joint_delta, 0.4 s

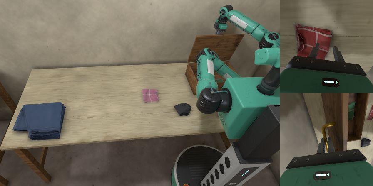R joints 107 0 -101 35 -71 98 -59, 772 -42 369, 0 0 -100, -100 -5 0, 10. L joints 90 -12 -116 109 -97 69 -66, 301 -130 35, 0 6 -100, -13 -99 -6, 49. Torso joints 628. Base. Camera -552 677 1169, 67 -6 -74, -6 -100 3

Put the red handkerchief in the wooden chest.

R501501500501500501498497 L484495482489483490502500
